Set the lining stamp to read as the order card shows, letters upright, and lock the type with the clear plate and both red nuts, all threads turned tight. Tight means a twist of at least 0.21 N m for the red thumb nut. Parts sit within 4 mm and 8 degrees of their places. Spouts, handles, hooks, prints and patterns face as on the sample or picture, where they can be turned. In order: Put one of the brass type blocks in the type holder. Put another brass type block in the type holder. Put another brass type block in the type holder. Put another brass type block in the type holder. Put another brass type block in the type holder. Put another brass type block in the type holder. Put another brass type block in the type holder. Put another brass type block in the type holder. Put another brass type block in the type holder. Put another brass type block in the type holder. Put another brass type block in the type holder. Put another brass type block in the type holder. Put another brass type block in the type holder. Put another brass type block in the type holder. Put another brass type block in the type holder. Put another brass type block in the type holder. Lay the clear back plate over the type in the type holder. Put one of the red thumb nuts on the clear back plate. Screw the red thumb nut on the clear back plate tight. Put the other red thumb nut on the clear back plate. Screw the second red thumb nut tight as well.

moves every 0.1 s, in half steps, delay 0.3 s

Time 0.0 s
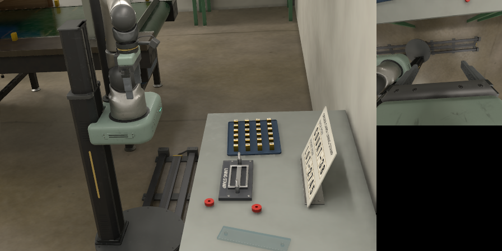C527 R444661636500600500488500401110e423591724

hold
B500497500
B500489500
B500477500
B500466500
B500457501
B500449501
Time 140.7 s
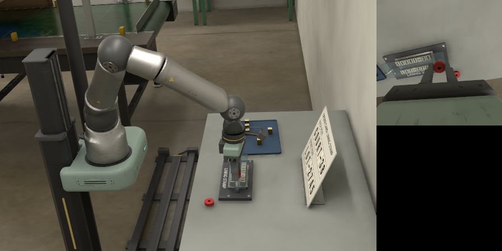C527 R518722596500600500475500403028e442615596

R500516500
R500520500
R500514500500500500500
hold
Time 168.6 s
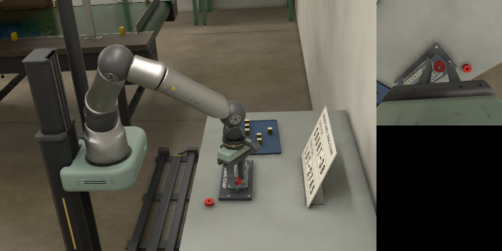C527 R519727596500600500440500420037e442620590

R500500500500392500500
R500500500500392500500e491538467
R501500501500394500500
R500502500500394500500e492538472
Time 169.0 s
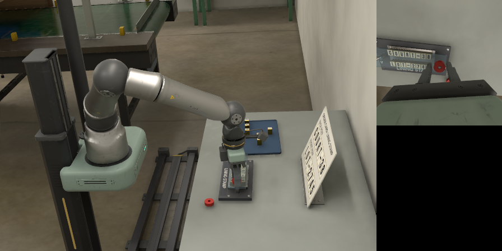C527 R518727596500600500518500402037e439627582

R500500500500392500500
R500500500500392500500e494536476
R500500500499394499500
R500502500500394500500e495538477
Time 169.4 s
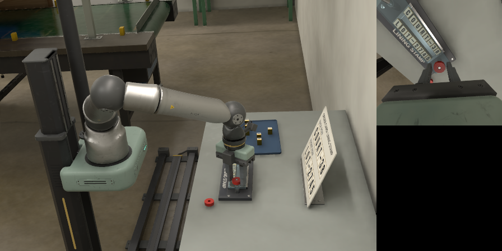C527 R518727596500600500585500447037e437636575

R500500500500392500500
R501500499500392500500e496536482
R499500501500392500500
R500502500500392500500e498534486
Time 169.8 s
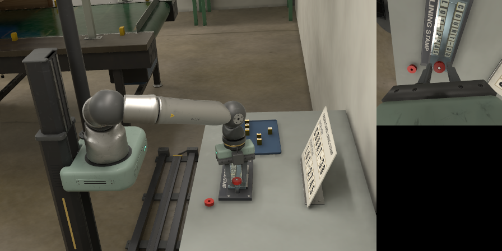C527 R519727596500600500596500527037e435644570

R500500500500392500500
R500500500500394500500e499532487
R500500500500400500500
R500500500500438500500
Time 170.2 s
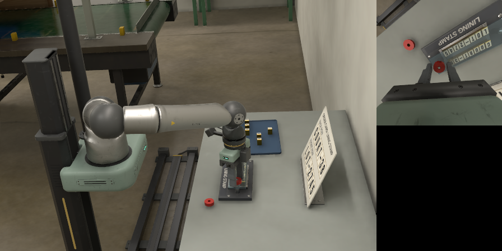C527 R518727596500600500545500589037e435651567

R501500501500480500500
hold
hold
hold
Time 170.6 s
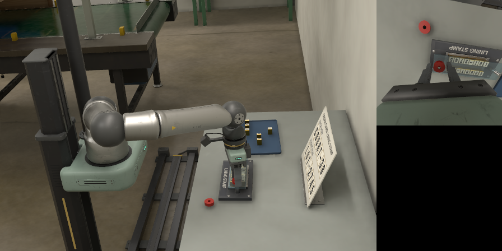C527 R518727596500600500488500599037e434656565

hold
R500502500
R500504500
hold
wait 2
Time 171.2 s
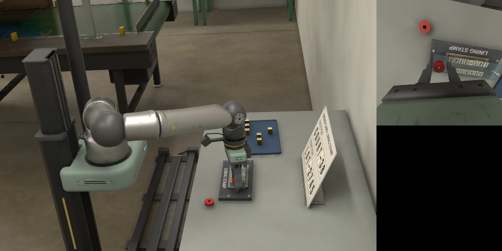C527 R519727596500600500488500599037e435656565

R500500500500544500463e499494501
R500500500500590500500
R499500501500604500500e498472510
R499500501500604500500
R499500501500606500500e501470513
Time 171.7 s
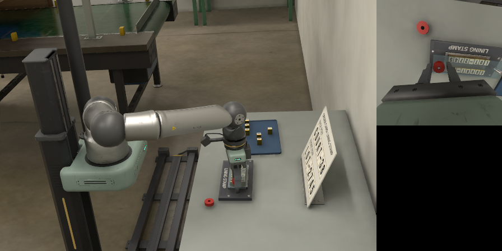C527 R518728596500600500502500600028e435656565

R499500501500606500500
R499500501500604500500e502470514
R499500501500604500500
R499500501500606500500e504466518
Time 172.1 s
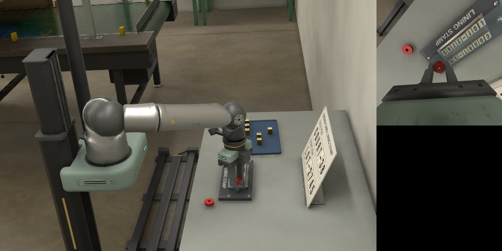C527 R518728596500600500574500567028e435649567

R499500501500606500500
R499500501500604500500e505464523
R499498501500604500500
R499498501500604500500e508466526
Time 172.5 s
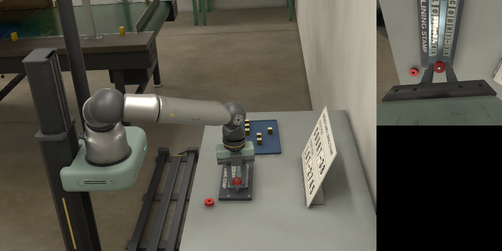C527 R518728596500600500600500493028e435642571

R499498501500606500500
R499498501500606500500e512464530
R499498501501604501500
R500498500501604501500e515466533
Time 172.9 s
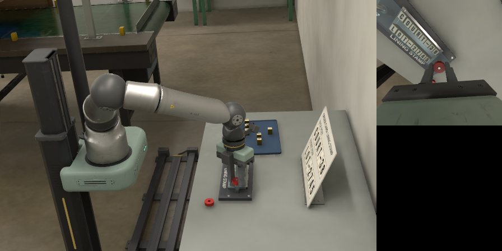C527 R518728596500600500571500430028e437634577

R500498500499606501500e513468534
R500498500500604500500
R500498500500604500500
R500498500500604500500e515472536
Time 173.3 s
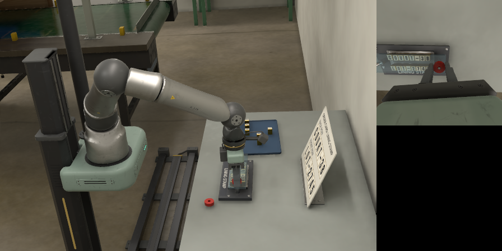C527 R518728596500600500488500401028e439626583

R500498500500606500500
R500498500499606501500e516476537
R500498500499606501500
R499498501500606500500
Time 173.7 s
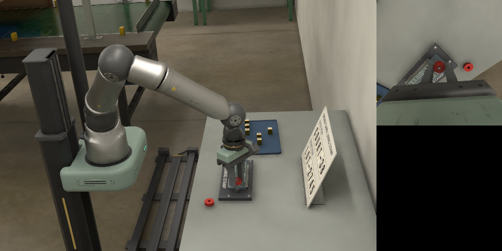C527 R518728596500600500420500440028e443620591

R500498500500602500500e513482531
R499498499500576500500
R499498499500550500500
R499500501500538500500
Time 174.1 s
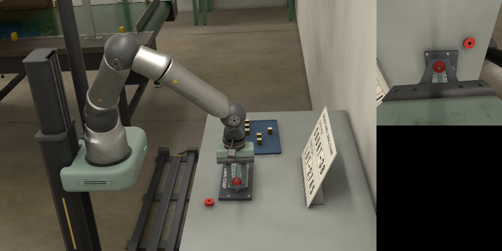C527 R519728596500600500401500516030e446615600

R499500501500536500500
R500500500500492500500
hold
hold
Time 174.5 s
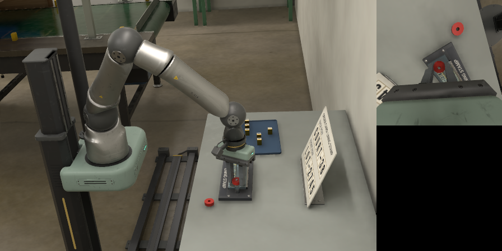C527 R519728596500600500418500557027e448613604

hold
hold
R500500500500516500500
R500500500500534500500
